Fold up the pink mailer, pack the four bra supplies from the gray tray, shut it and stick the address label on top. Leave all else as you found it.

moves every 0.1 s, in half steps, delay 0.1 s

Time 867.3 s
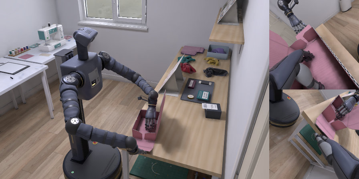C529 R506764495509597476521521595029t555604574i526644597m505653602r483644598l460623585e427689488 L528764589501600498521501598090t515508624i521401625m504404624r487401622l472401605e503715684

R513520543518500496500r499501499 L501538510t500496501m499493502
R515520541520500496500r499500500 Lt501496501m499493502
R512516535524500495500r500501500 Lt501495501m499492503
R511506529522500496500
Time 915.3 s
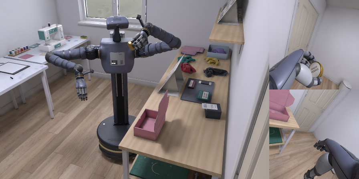C529 R407720616507598480532479408090t515494625i521600625m504599625r487599622l472600605e326670688 L500610581430548447453525585051t515489624i521423625m505421625r488429621l473410609e577634671

L499662420521476477500t502488499e470512460
L505680428527470473500e461508455
L512696439532464470500e448506449
L519710449538458470500e434506443
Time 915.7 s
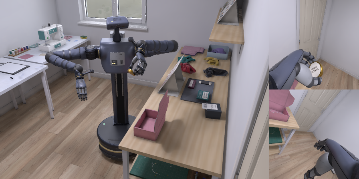C529 R407720616507598480532479408090t515494625i521600625m504599625r487599622l472600605e326670688 L501648564452569446441520578051t516489624i521423625m505421625r488430621l473410609e571636663

L529726465544452471500e420516434
L542732485550450473500e412532432
L551718505553452476500e415550437
L553684518549456481500t500487499e433560453
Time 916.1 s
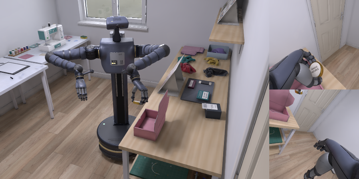C529 R407720616507598480532479408090t515494625i521600625m504599625r487599622l472600605e326670688 L512705559489594468417509555051t516489624i521423625m505421625r488430621l473410609e550644646

L551648526543466490500e450558464
L546618528535474494500e467552478
L538590526528480496500e479544487
L529562521521486498500e486532492
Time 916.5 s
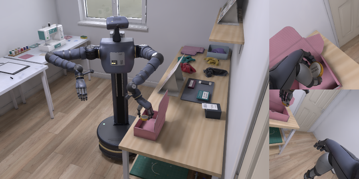C529 R407720616507598480532479408090t515494625i521600625m504599625r487599622l472600605e326670688 L521731565499600492408502538051t516489624i521423625m505421625r488430621l473410609e543653641

L517536513513494498500e491518495
L508514507504498499500
hold
L500498500500500500500
